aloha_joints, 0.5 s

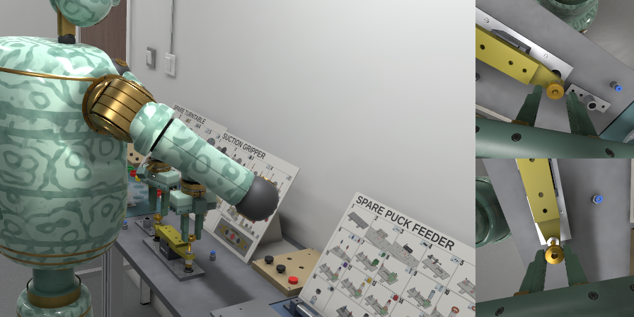R joints 54 40 -81 125 92 -113 -140, 309 -135 114, 0 0 -100, 98 -17 0, 26. L joints 90 19 -119 111 95 -75 126, 343 64 108, 0 0 -100, -14 99 0, 37. Torso joints 408. Base. Camera -520 -1181 741, 65 70 -30, 75 -66 7
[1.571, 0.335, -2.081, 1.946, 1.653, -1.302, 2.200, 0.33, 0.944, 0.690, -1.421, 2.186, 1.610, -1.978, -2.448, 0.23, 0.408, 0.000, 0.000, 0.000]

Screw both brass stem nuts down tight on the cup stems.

[1.571, 0.335, -2.081, 1.945, 1.654, -1.302, 2.198, 0.33, 0.917, 0.691, -1.422, 2.166, 1.570, -1.955, -2.476, 0.14, 0.408, 0.000, 0.000, 0.000]
